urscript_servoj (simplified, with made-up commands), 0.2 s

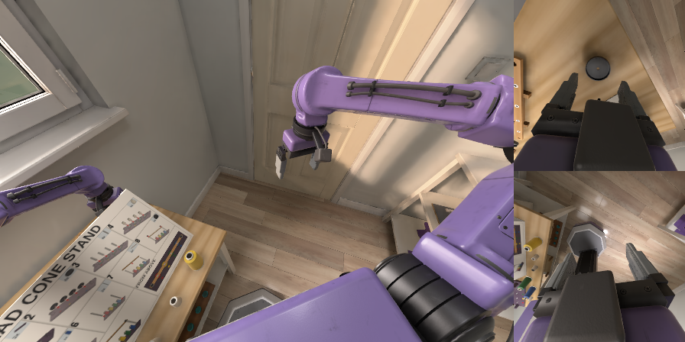R joints 157 56 44 123 -22 -104 84, 390 -230 342, 0 0 -100, 0 -100 0, 94. L joints 110 33 25 66 -27 -64 28, 597 377 71, 0 0 -100, 6 -100 0, 76. Torso joints 743. Base. Camera 125 -24 695, 62 -21 -76, -31 -95 0
right: servoj([2.7418, 0.9755, 0.7705, 2.1380, -0.3895, -1.8209, 1.4632])
right: rq_move(0)
left: servoj([1.9227, 0.5777, 0.4413, 1.1532, -0.4795, -1.1100, 0.4892])
left: rq_move(49)
set_torso([0.743])
set_base([0.000, 0.000, 0.0000])

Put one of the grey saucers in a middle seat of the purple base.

right: servoj([2.7433, 0.9765, 0.7699, 2.1381, -0.3882, -1.8228, 1.4634])
left: servoj([1.8877, 0.5779, 0.4559, 1.1285, -0.4931, -1.0918, 0.4793])
set_base([0.000, 0.000, 0.0001])
